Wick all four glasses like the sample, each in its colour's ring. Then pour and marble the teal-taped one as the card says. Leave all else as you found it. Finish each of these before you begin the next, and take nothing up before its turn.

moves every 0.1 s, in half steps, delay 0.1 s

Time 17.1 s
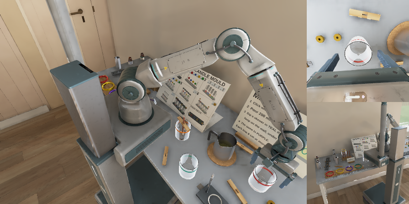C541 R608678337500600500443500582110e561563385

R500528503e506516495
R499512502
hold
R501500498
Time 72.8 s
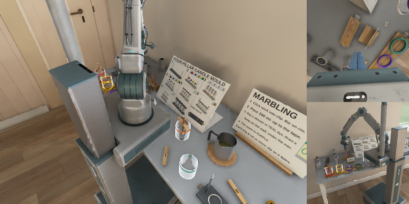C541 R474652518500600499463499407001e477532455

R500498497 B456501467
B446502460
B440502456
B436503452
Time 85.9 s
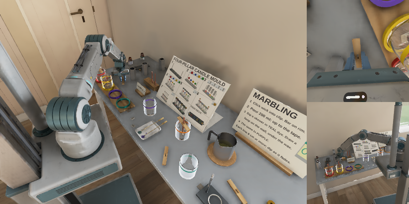C541 R434686534496597525402500482018e432579446

R478382486499472502500e502416471
R460388477499470502500e499414466
R440400466498470499500e488418463
R420420456498470499500e478424460
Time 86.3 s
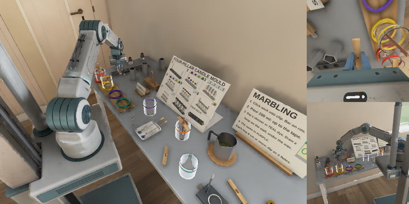C541 R429665532491597524406500466018e432565441

R406440448500470500500e471432462
R409460447499474502500
R423476456499482502500
R443488469500488500500
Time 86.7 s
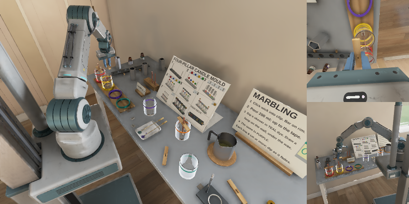C541 R409651520486597521416500445018e425549432

R465494480500494500500
R480496490
R494500495499498502500
hold
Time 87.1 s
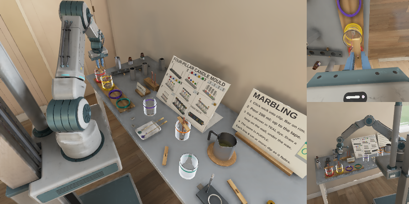C541 R402650516486597520418500442018e423547430

R503500500500500500500
hold
hold
R514510508
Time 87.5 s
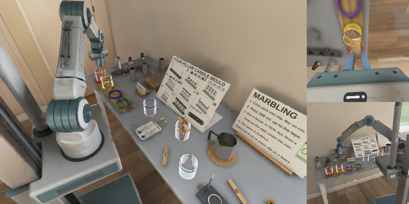C541 R403650516485597520419500442018e424547430

R525520514
R526526515
R517524511501500498500
R509524505
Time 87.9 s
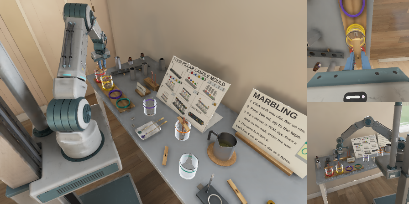C541 R407654519485597520419500442018e426551433

R504522501
R503520500
R500516500
R500510500
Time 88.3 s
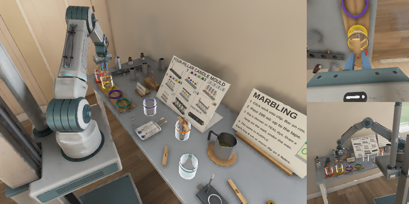C541 R408658519486597520419501442018e426553435

hold
hold
R498490499
R497472498
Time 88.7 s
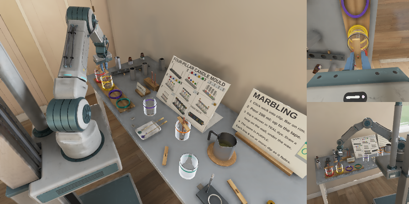C541 R408658519486597520419501442018e426553435

R486460492
R477462484
R477472484
R483484489
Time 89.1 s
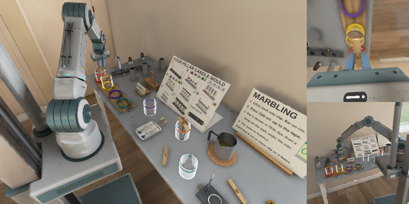C541 R404651517486597521419501442018e424548431

R492492494
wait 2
R500500500
R502502501
R514510505
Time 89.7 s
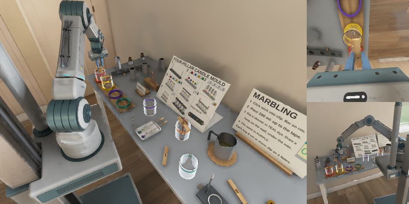C541 R403650516486597520419501442018e423547430

R524518511499500502500
R526524512
R519524508
R510524503
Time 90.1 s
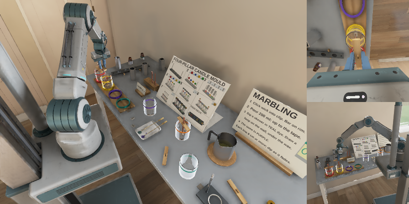C541 R407654518485597520419499442018e426551433

R503522500
R500520500
R498516499
R500510500
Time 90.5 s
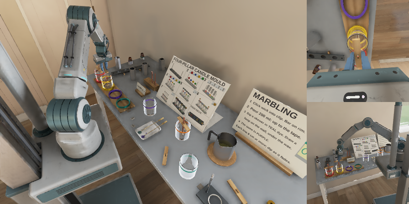C541 R408658519485597520419500442018e427553435

hold
hold
hold
hold
R498522499
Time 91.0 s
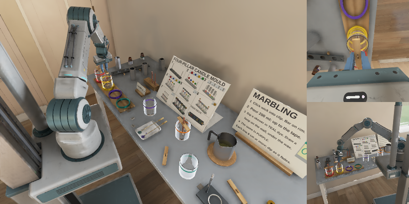C541 R408659519485597520419500442018e427553435

R498546499
R500554500
R500544500
R500530500
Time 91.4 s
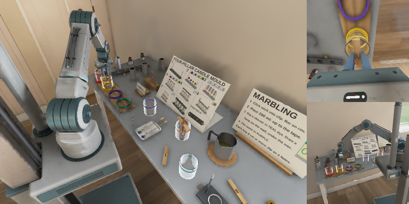C541 R408669519485597520419500442018e427558438

R498520499
hold
hold
R500502500
hold
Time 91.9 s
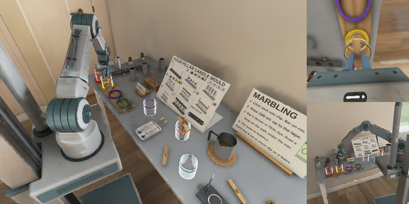C541 R407671519486597520419500442018e427560439

R500502500500502500517
hold
R500502500500500500500
hold
R501494498
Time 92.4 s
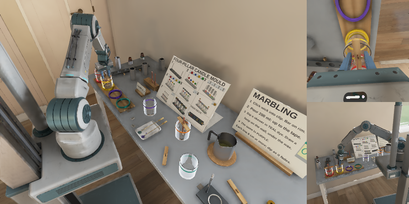C541 R407671519486597520418500442035e427560439

R501472498
R500446500
R500426500
R502422497e492458474
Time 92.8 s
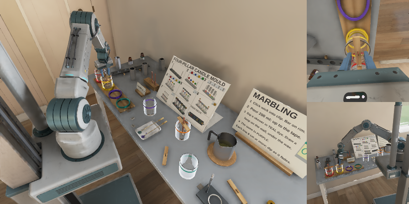C541 R407664519486597520418500442035e427554436

R515434487
R532454472498502499500
R561472451498504499500
R581482431498504499540
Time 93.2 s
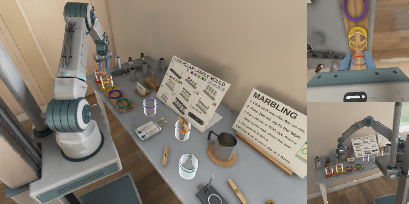C541 R412652515486597520418500443035e429545429

R595492420496506499540
R599498415496506499540
R596504412496506499540
R594504411497506498534
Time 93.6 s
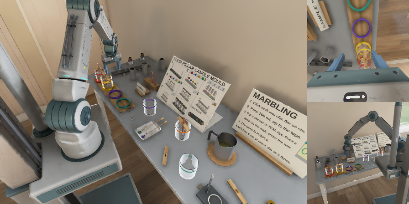C541 R432651498488598519416500446090e440536419

R591504409495506496500
R588504406494506498500
R586504402494506498500
R584504401497508498500
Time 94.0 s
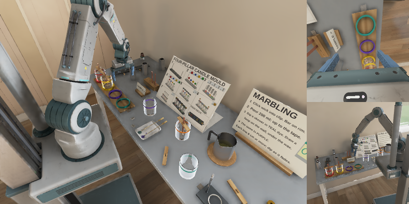C541 R451652479490598516413500450110e449529409

R581504398497508498500e527476452
R577506398494508498500
R577506398494506498500
R577504395494508498500
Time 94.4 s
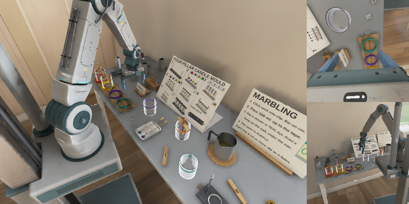C541 R468653458493599514411500455110e455525398

R577504395494508498500
R575504394494508498500
R575506394494508498500
R575504394494508498500
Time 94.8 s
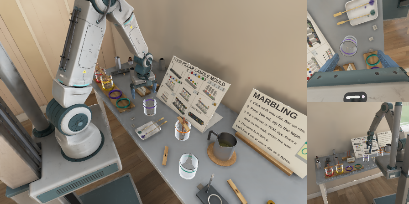C541 R485654436495599511408500460110e462522388

R575504396494508498500
R574504395494508498500
R572504391494508498500
R569504389496506499500
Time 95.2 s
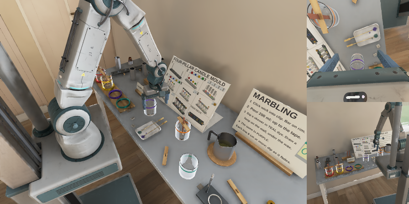C541 R501655415497600507406500466110e468522378

R566506389496506499500e525504461
R564506388495508496500e524504463
R560504387495508496500e525504458
R555504383496506499500e527506455
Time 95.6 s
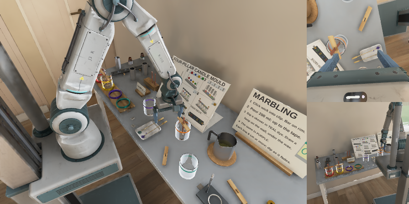C541 R515656391499600505404500470110e473523369

R554506382496506499500
R549510384496506499500
R547520384496506499500
R545532390496504499500
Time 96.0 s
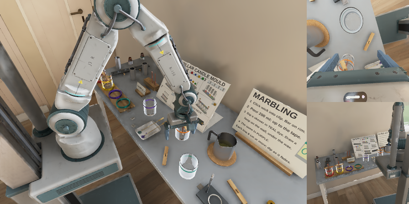C541 R526657367499600502403500475110e480526359

R535546416496504499500
R522552446
R510544475498502499500
R505530491
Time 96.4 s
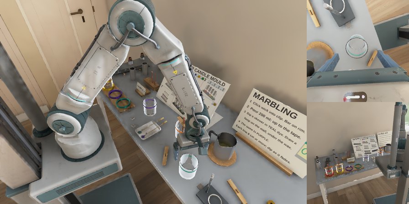C541 R533667351499600500403499477110e490533352

R501514498
hold
hold
hold
hold
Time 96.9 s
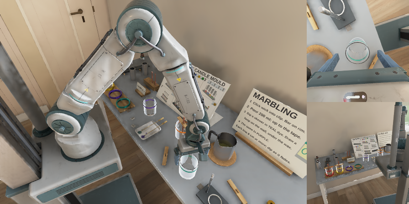C541 R533670351500600500403500477110e491534352

hold
R499498502
hold
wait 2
R501522506
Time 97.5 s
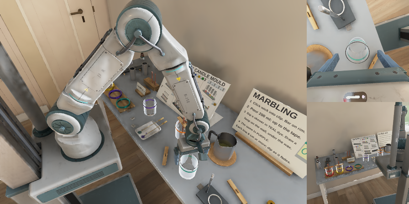C541 R533669351500600500403500477110e491534353

R500542510
R501552508
R500548503
R500538500
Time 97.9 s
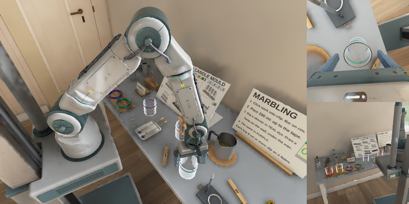C541 R533679352499600500403499477110e497540353

R500524500
R500510500
hold
R500500500
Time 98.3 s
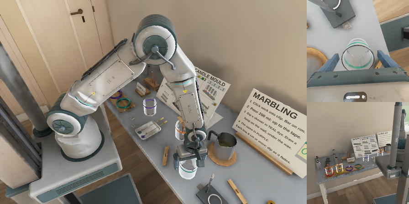C541 R533682352500600500403500477110e499542353

hold
R500500500500500500463
hold
hold
hold
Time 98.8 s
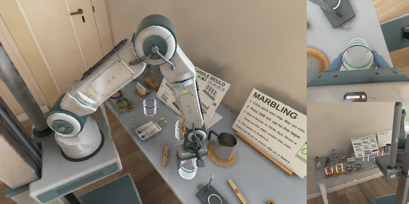C541 R533682352500600500403500477079e499542353

R500496500
R499476502
R495450506
R482434524
R466434547
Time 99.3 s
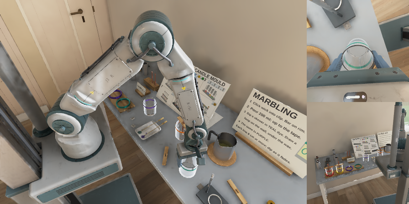C541 R532676353500600500403500477079e493536354

R448448574
R435464591e445460564
R426480599500500500500
R424490601
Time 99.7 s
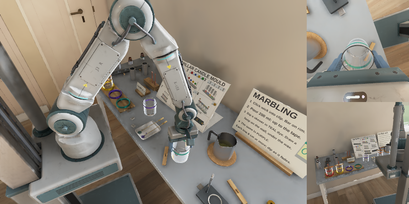C541 R520666369500600500403500477079e482527366

R424496601
R426496602
R425496604
R424496601
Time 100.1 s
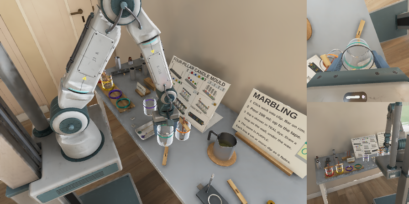C541 R504665390500600500403500477079e472525380

R424498601
R424498601
R426498602
R426498602e437504562
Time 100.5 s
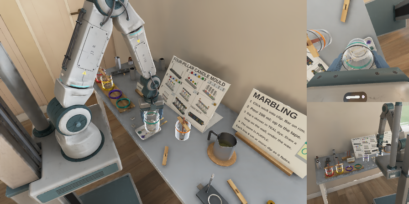C541 R488665411500600499403500477079e461525393

R424498601
R426496602501500498500
R426496602
R426496602
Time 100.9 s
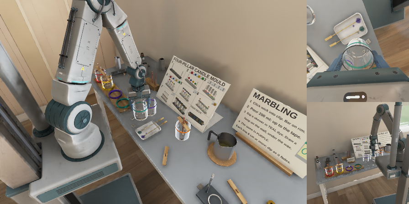C541 R472665432500600500403500478079e448527405

R424498601
R426500602
R426504599
R430506597
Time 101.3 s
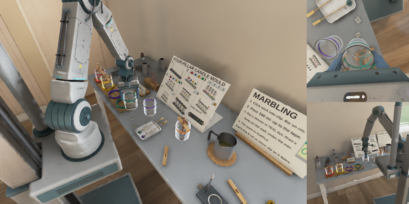C541 R456665453500600499403500478079e436531415

R439514582e454534543
R454520563
R472522536
R489518517
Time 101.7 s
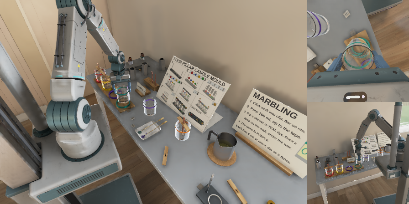C541 R444669469500600499403500477079e428538423

R499510504
R500502500
hold
hold
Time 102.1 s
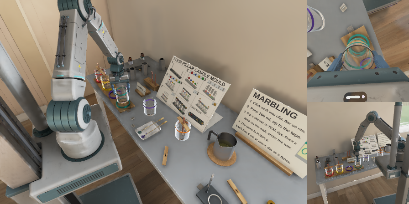C541 R443671470500600500403500478079e428539424

hold
hold
R498514499
R498528499
R498532499
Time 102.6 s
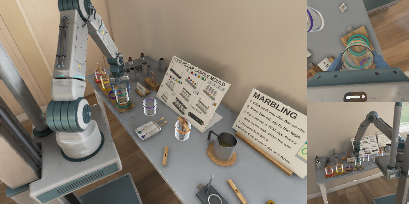C541 R443674470500600500403500478079e429541426

R500526500
R500520500
R500516500
R500508500
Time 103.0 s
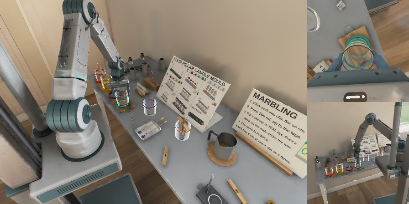C541 R443679470500600500403500478079e430544428

hold
hold
R500502497500500500521
hold
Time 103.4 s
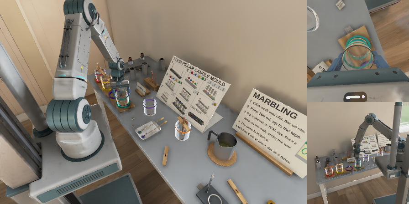C541 R443679470500600500403500478080e430544428

hold
R500500500
R500486500
R500462500
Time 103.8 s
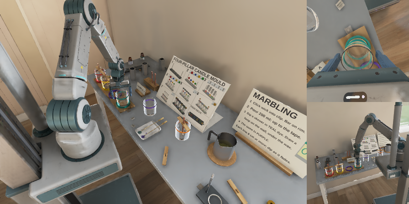C541 R443679470500600500403500478100e430544428

R503444502
R508442506500498500500
R525450527500492500500
R546460551498488499500
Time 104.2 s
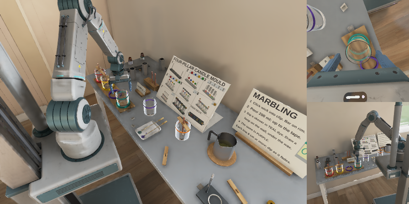C541 R445667472500600500403500475100e430538423

R568468573498484499500
R580476583500478500500e541536529
R585480589500474500460
R587484590500474500460
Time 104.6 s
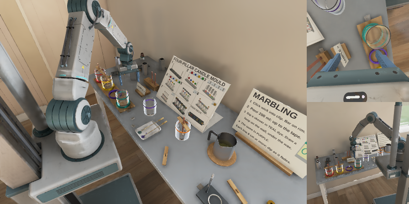C541 R460661489500600499408500461092e438545428

R584488591500476500460
R585488589500476500469
R576488582503480500500
R564490567503486500500
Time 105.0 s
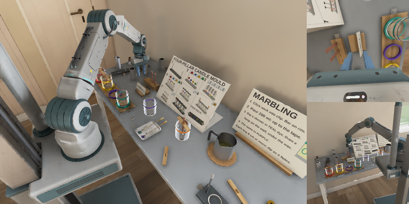C541 R477659508500600499416499446030e450560435

R543492549503490500500
R527496531
R515498517501498498500
R505498506
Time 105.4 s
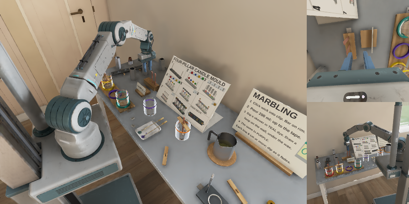C541 R484658515500600500419500442030e454569438

hold
hold
hold
R519506515500500500508
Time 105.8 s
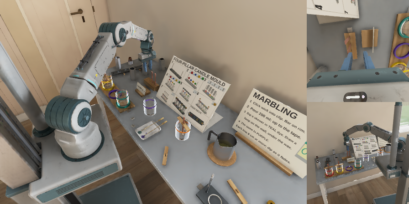C541 R484658515500600500419500442030e454569438

R536516528
R538538527
R525552517
R509562507
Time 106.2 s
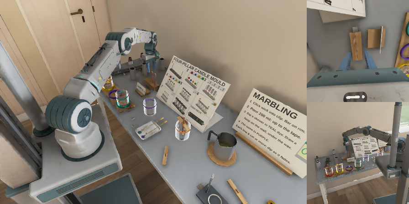C541 R490664520500600500419500442038e459584442

R503566502
R502554501
R500534500
R500514500
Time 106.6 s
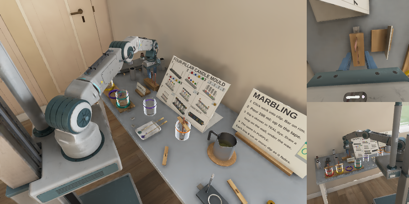C541 R491675521500600500419500442038e459592443

hold
hold
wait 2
R500500500500498500462
hold
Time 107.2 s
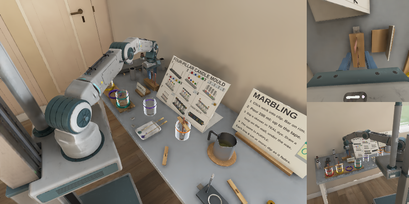C541 R491676521500600500419500442038e459592443

hold
hold
R498494499
R498472499
